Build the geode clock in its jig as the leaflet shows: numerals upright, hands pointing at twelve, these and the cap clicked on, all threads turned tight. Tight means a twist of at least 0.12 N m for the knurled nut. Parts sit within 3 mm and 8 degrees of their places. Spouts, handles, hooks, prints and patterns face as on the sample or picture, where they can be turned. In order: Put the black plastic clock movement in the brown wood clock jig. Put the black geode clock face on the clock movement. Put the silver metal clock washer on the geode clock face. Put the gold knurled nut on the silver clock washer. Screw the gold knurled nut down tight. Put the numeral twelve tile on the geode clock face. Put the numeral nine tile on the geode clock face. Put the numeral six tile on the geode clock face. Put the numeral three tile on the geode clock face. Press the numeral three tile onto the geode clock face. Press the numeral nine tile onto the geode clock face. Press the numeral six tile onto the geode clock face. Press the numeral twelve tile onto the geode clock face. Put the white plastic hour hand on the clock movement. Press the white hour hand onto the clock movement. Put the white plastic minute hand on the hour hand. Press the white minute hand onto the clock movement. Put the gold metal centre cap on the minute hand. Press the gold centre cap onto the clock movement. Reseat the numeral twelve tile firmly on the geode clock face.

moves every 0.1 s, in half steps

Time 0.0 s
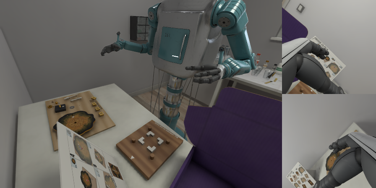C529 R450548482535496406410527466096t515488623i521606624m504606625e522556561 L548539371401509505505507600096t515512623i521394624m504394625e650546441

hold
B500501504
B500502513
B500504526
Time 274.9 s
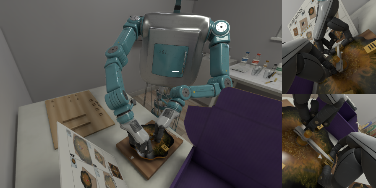C529 R502610338502600495573496432010t518530604i519565607m506545563e469543420 L521606348483595475548530582000t509451621i519456623m507456567e606570412

hold
R498526504t501510497i501489496
R498522504t500499500i500499500
R499514503i500501500
R500508500t500498500e497494499
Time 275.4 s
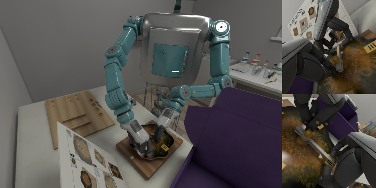C529 R502610338501600496573497432011t518529604i518566606m506545563e469543421 L521606348483595475548530582000t509451621i519456623m507456567e606571412

R502502499t500497501i500502501e496492498
R502498499t500496501i500502501e493494500
R502492499t499491501i499508501m500499504e489494502
R501484497500502500500t499493502i498509501m500498507
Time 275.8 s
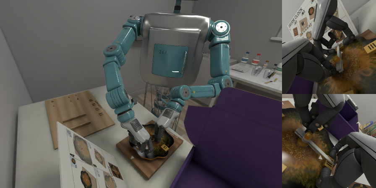C529 R502609339500600497573498432020t517522605i518571607m506544565e467541420 L521606348483595475548530582000t509451621i519456623m507456567e606571412

R501476497498502501500i498506500m500499509
R502474499i499502500
R502476499499500503500m500501505
R501484497501502502500
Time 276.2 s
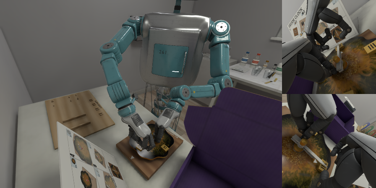C529 R503603339499600496573498431025t517519606i517575607m506543573e463539421 L521606348483595475548530582000t509451621i519456623m507456567e606571412

R501492497
hold
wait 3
Ri500500501
Rt500498504i499503506
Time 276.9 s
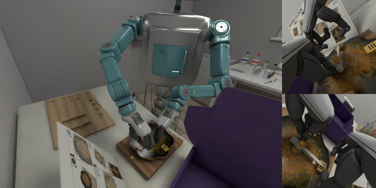C529 R503602339499600496572498431025t517519607i516575608m506544574e462538421 L521606348483595475548530582000t509451621i519456623m507456567e606571412

Rt502491513i498512515
Rt501480517i498523516
Rt498473512i500525509
Rt498479505
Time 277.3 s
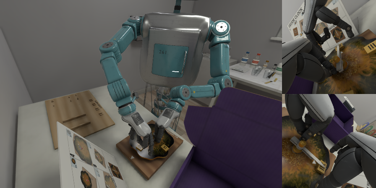C529 R503602339499600496572498431062t517496624i515602624m506544574e462538421 L521606348483595475548530582000t509451621i519456623m507456567e606571412

Rt498488499i501507499
Rt499495499
Lt505502501
Lt506501501m500500501
Rt500509502i500490502 Lt505501501
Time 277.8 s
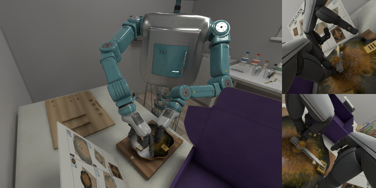C529 R503602339499600496572498431072t515488623i515605624m506544574e462538421 L521606348483595475548530582000t509451621i519456623m507456567e606571412

Rt500512502i500485502 Lt506500501
Rt500512501i500484501
Rt500511500i500488500
Rt500509500i500489500
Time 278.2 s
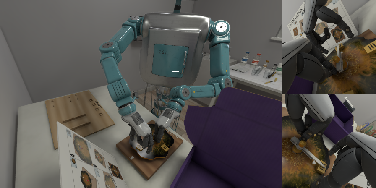C529 R503602339499600496572498431047t515503625i515587625m506544574e462538421 L521606348483595475548530582000t509451621i519456623m507456568e606571412

Rt500510500i500488500
Rt500510500i500488500
Rt500509500i500488500
Rt500509500i500488500
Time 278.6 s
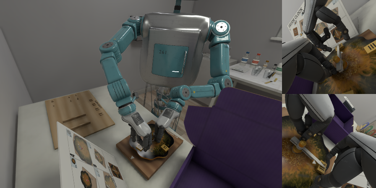C529 R503602339499600496572498431029t515514625i515572626m506544574e462538421 L521606348483595475548530582000t509451621i519456623m507456568e606571412

Rt500509500i500488500
Rt500509500i500494500
Rt500511500i500495500
Rt500507499i500497499
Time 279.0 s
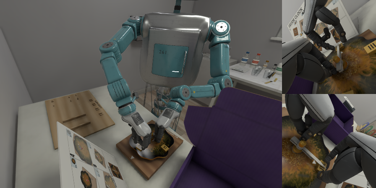C529 R503602339499600496572498431013t515525625i515563626m506544574e462538421 L521606348483595475548530582000t509451621i519456623m507456568e606571412

Rt501512497i502486496m500500499
Rt500503500i500499500m500500501
Rt500505499i501496499m500499500
Rt501514496i502489496m500500498
